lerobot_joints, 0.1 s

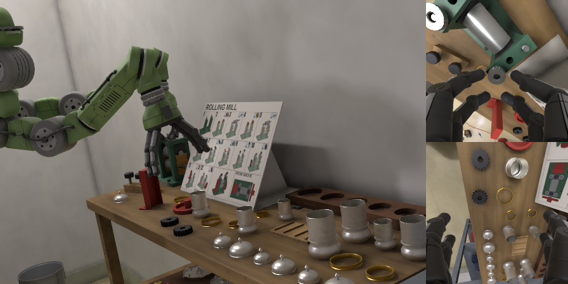R joints 45 -24 89 60 120 148 74, 380 -500 183, 14 -15 -98, 99 1 14, 126, tips 18 -74 147, 18 74 147, -18 74 147, -18 -74 147. L joints -23 33 42 40 79 -162 -127, 574 -41 178, -8 -7 -99, 70 -72 0, 35, tips 18 26 146, 18 -25 146, -18 -17 146, -18 14 146. Torso joints 712. Base. Camera -194 -1706 430, 48 86 -16, 84 -51 -17
{"right_j1.pos": 45.3, "right_j2.pos": -23.8, "right_j3.pos": 88.7, "right_j4.pos": 59.9, "right_j5.pos": 119.6, "right_j6.pos": 148.2, "right_j7.pos": 74.3, "right_grip.pos": 100, "right_thumb_x.pos": 18.4, "right_thumb_y.pos": -73.9, "right_thumb_z.pos": 146.7, "right_index_x.pos": 18.4, "right_index_y.pos": 73.7, "right_index_z.pos": 146.7, "right_middle_x.pos": -18.4, "right_middle_y.pos": 73.7, "right_middle_z.pos": 146.7, "right_ring_x.pos": -18.4, "right_ring_y.pos": -73.7, "right_ring_z.pos": 146.7, "left_j1.pos": -23.3, "left_j2.pos": 33.5, "left_j3.pos": 42.0, "left_j4.pos": 40.0, "left_j5.pos": 79.2, "left_j6.pos": -162.5, "left_j7.pos": -126.7, "left_grip.pos": 27, "left_thumb_x.pos": 18.4, "left_thumb_y.pos": 25.9, "left_thumb_z.pos": 145.8, "left_index_x.pos": 18.4, "left_index_y.pos": -24.8, "left_index_z.pos": 146.3, "left_middle_x.pos": -18.4, "left_middle_y.pos": -17.1, "left_middle_z.pos": 146.0, "left_ring_x.pos": -18.4, "left_ring_y.pos": 14.1, "left_ring_z.pos": 146.2, "t1.pos": 712.0, "forward.pos": 0.0, "left.pos": 0.0, "turn_left.pos": 0.0}

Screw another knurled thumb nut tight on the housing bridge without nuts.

{"right_j1.pos": 45.3, "right_j2.pos": -23.8, "right_j3.pos": 88.8, "right_j4.pos": 59.9, "right_j5.pos": 119.6, "right_j6.pos": 148.2, "right_j7.pos": 74.3, "right_grip.pos": 100, "right_thumb_x.pos": 18.4, "right_thumb_y.pos": -73.8, "right_thumb_z.pos": 146.7, "right_index_x.pos": 18.4, "right_index_y.pos": 73.6, "right_index_z.pos": 146.7, "right_middle_x.pos": -18.4, "right_middle_y.pos": 73.6, "right_middle_z.pos": 146.7, "right_ring_x.pos": -18.4, "right_ring_y.pos": -73.6, "right_ring_z.pos": 146.7, "left_j1.pos": -23.1, "left_j2.pos": 31.7, "left_j3.pos": 45.0, "left_j4.pos": 38.8, "left_j5.pos": 72.7, "left_j6.pos": -154.9, "left_j7.pos": -110.7, "left_grip.pos": 28, "left_thumb_x.pos": 18.4, "left_thumb_y.pos": 26.0, "left_thumb_z.pos": 145.8, "left_index_x.pos": 18.4, "left_index_y.pos": -24.6, "left_index_z.pos": 146.3, "left_middle_x.pos": -18.4, "left_middle_y.pos": -23.1, "left_middle_z.pos": 145.9, "left_ring_x.pos": -18.4, "left_ring_y.pos": 23.8, "left_ring_z.pos": 146.2, "t1.pos": 712.0, "forward.pos": 0.0, "left.pos": 0.0, "turn_left.pos": 0.0}
